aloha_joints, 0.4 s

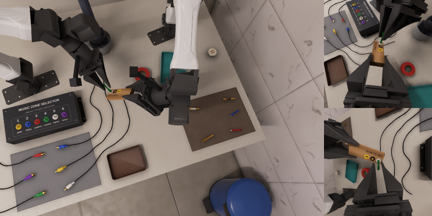R joints 76 -20 133 40 115 -102, 237 -52 126, 51 29 -81, -4 -93 -37, 18. L joints 28 25 89 72 42 68, 292 1 141, -41 -62 -67, -72 67 -18, 33. Camera 559 -65 811, -24 20 -95, 46 89 7
[0.493, 0.432, 1.559, 1.253, 0.736, 1.185, 0.44, 1.325, -0.341, 2.320, 0.691, 2.011, -1.774, 0.24]

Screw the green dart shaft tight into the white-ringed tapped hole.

[0.493, 0.432, 1.559, 1.254, 0.741, 1.185, 0.38, 1.328, -0.275, 2.249, 0.714, 2.015, -1.406, 0.00]
